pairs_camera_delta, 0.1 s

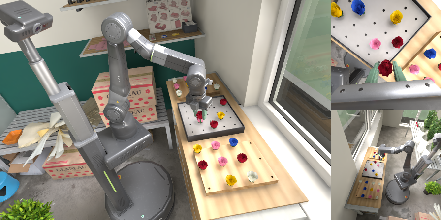R 168 27 900, 20 71 68, 78 30 -55, 35. Base. Camera 751, -12 -78 -62

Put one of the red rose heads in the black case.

position x=+2 y=-32 z=+42 rotation rx=+0.3 ry=+0.0 rz=-0.1 grip=-2 | base forward=+0 left=+0 turn_left=+0.0
